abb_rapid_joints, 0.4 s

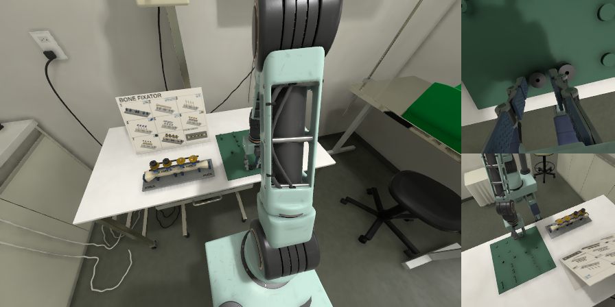R joints 4 26 -12 125 10 29 -23, 402 -101 802, 0 -1 -100, -1 -100 1, 38. Torso joints 289. Base. Camera -5 115 1421, 62 -16 -76, -26 -97 0
MoveAbsJ [4.4,26.4,-11.9,125.4,9.9,29.1,-23.4], vmax, fine, tool0;
g_MoveTo 38.3;
Set_torso [289.3];
Set_base [0.0,0.0,0.0];

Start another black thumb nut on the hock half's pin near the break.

MoveAbsJ [4.8,27.7,-11.4,125.6,10.4,27.5,-23.8], vmax, fine, tool0;
